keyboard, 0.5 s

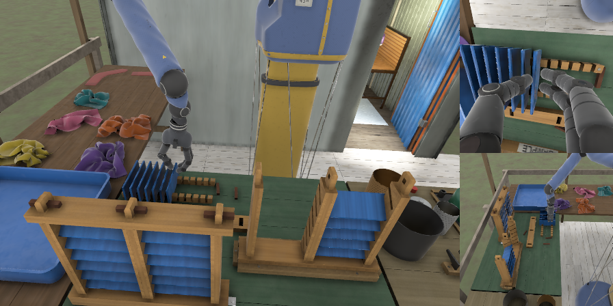R -191 706 862, -14 99 1, 99 14 -4, 14, tips 0 -19 177, 15 17 178, -15 17 178. Base. Camera 1613, 2 59 81, 100 -4 0

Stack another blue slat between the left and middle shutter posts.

> a3 f17 w1 e1 x1
